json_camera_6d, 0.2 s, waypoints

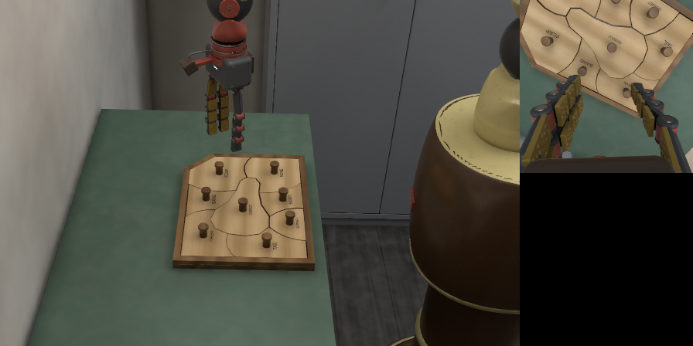R -64 -79 1444, -4 80 60, 52 53 -67, 61. Base. Camera 1017, 4 -80 -59
{"arm": {"position": [-0.064, -0.079, 1.444], "rotation": [0.856, -0.279, 0.435, 0.516, 0.528, -0.675], "gripper": 0.061}, "base": [0.000, 0.000, 0.000]}

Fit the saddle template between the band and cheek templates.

{"arm": {"position": [-0.072, -0.097, 1.429], "rotation": [0.856, -0.282, 0.434, 0.516, 0.526, -0.676], "gripper": 0.061}, "base": [0.000, 0.000, 0.000]}
